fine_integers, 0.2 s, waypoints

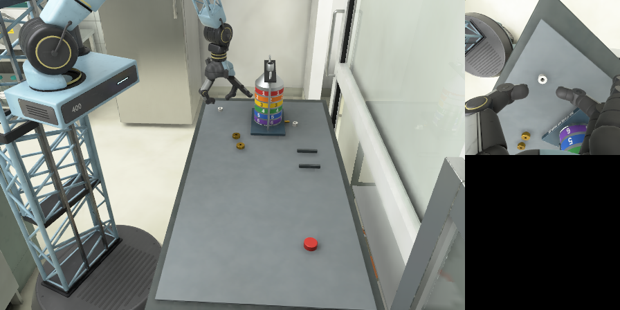R 328 525 53, 1 -2 -100, 59 81 -1, 47, tips 0 -36 158, 30 125 157, 0 34 160, -30 123 159. Base. Camera 1009 -757 787, -36 74 -57, 90 43 -1
32785,52485,5291,9639,29785,-216,4682,0,-3618,15809,3034,12459,15688,0,3394,15979,-3034,12263,15891,0,0,0

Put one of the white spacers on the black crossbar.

32699,52473,5164,9648,29777,-208,4701,0,-3647,15816,3034,12470,15677,0,3360,16057,-3034,12461,15705,25,1,1
